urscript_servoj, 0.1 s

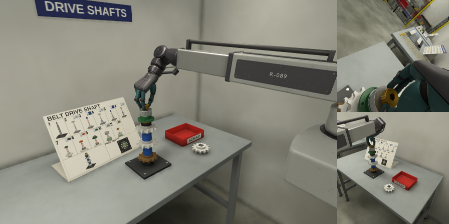R joints -17 94 199 38 -89 -93, 671 308 305, 12 4 -99, -32 95 1, 28, tips 15 28 122, 24 70 123, 6 71 123, -8 28 64, -17 31 56. Torso joints 693. Base. Camera -82 680 560, 79 -51 -33, -55 -84 -1
servoj([-0.2963, 1.6481, 0.199, 0.6548, -1.5487, -1.6174])
rq_move(179)
set_thumb([0.015, 0.028, 0.122])
set_index([0.024, 0.070, 0.123])
set_middle([0.006, 0.071, 0.123])
set_ring([-0.008, 0.028, 0.064])
set_little([-0.017, 0.031, 0.056])
set_torso([0.693])
set_base([0.000, 0.000, 0.0000])

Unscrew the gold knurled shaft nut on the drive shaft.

servoj([-0.3047, 1.6398, 0.254, 0.6585, -1.8269, -1.9662])
rq_move(220)
set_thumb([0.016, 0.049, 0.115])
set_index([0.022, 0.060, 0.121])
set_middle([0.006, 0.059, 0.119])
set_ring([-0.008, 0.028, 0.063])
set_little([-0.017, 0.031, 0.057])
set_base([0.000, 0.000, -0.0001])
